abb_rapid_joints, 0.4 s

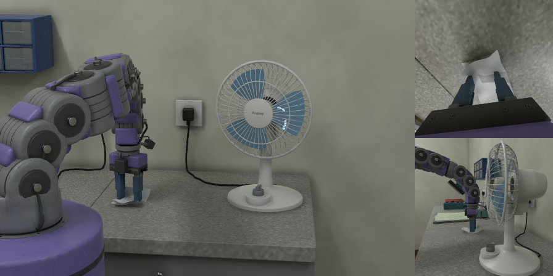R joints 25 26 -27 7 10 23 -154, 657 141 14, 0 0 -100, -3 -100 0, 45. Torso joints 145. Base. Camera -923 -821 638, 88 40 -24, 42 -91 0
MoveAbsJ [25.4,25.8,-26.8,6.9,10.5,23.4,-154.1], vmax, fine, tool0;
g_MoveTo 44.8;
Set_torso [144.5];
Set_base [0.0,0.0,0.0];

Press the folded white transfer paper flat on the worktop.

MoveAbsJ [27.0,24.6,-27.4,6.1,14.1,25.1,-154.8], vmax, fine, tool0;
g_MoveTo 73.4;
Set_base [0.0,0.1,0.0];
